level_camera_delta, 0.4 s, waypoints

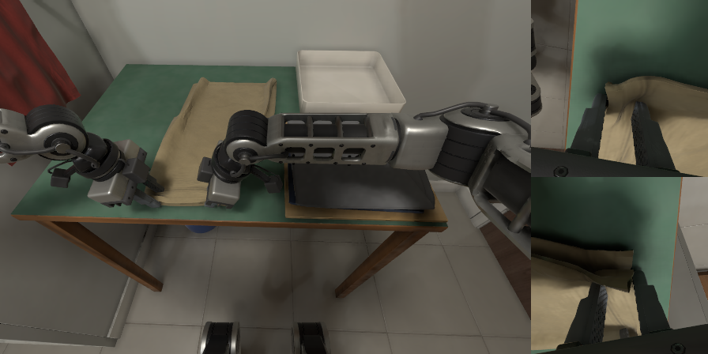R -114 422 275, -43 90 11, -1 12 -99, 26. L -235 423 274, 26 96 12, 1 -13 99, 25. Base. Head 0 53. Camera 1221, 0 79 61, 100 0 0

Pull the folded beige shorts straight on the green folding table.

R501502507503501500483 L500501506502500500482 B500500500 E501499
